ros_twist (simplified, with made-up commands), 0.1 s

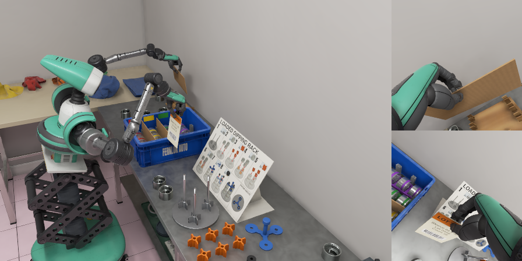R 463 -379 324, 0 -2 -100, 100 1 0, 0, tips 15 40 124, 24 51 125, 7 52 125, -10 43 56, -22 42 51. L 754 272 275, 34 -1 -94, -94 5 -34, 0, tips 15 -40 124, 24 -52 125, 6 -54 124, -10 -42 57, -22 -41 52. Base. Camera -106 -1726 1059, 39 78 -49, 90 -44 1

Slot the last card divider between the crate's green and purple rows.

right_twist: {linear: {x: 0.000, y: 0.000, z: 0.000}, angular: {x: 0.00, y: 0.00, z: 0.00}}
right_gripper: {position: 0.000}
right_thumb: {thumb_x: 0.000, thumb_y: 0.000, thumb_z: 0.000}
right_index: {index_x: 0.000, index_y: 0.000, index_z: 0.000}
right_middle: {middle_x: 0.000, middle_y: 0.000, middle_z: 0.000}
right_ring: {ring_x: 0.000, ring_y: 0.000, ring_z: 0.000}
right_little: {little_x: 0.000, little_y: 0.000, little_z: 0.000}
left_twist: {linear: {x: -0.107, y: -0.229, z: 0.010}, angular: {x: 0.01, y: 0.15, z: 0.01}}
left_gripper: {position: 0.000}
left_thumb: {thumb_x: 0.000, thumb_y: 0.000, thumb_z: 0.000}
left_index: {index_x: 0.000, index_y: 0.000, index_z: 0.000}
left_middle: {middle_x: 0.000, middle_y: 0.000, middle_z: 0.000}
left_ring: {ring_x: 0.000, ring_y: 0.000, ring_z: 0.000}
left_little: {little_x: 0.000, little_y: 0.000, little_z: 0.000}
cmd_vel: {linear: {x: 0.000, y: 0.000}, angular: {z: 0.00}}
